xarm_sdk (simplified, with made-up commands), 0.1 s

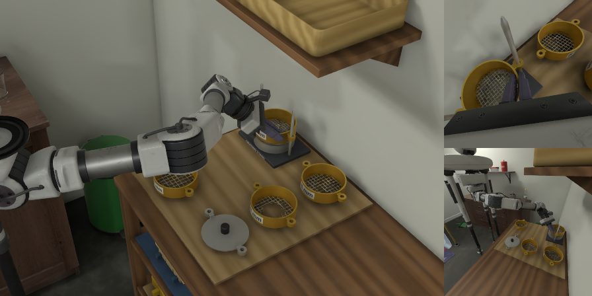R 876 304 86, 74 -11 -66, -15 -99 0, 6. Camera 554 -934 1138, 10 75 -65, 99 -13 0
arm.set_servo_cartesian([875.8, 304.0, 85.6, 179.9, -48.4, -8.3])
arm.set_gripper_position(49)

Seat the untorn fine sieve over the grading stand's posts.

arm.set_servo_cartesian([875.8, 303.9, 77.6, 180.2, -48.4, -8.5])
arm.set_gripper_position(3)
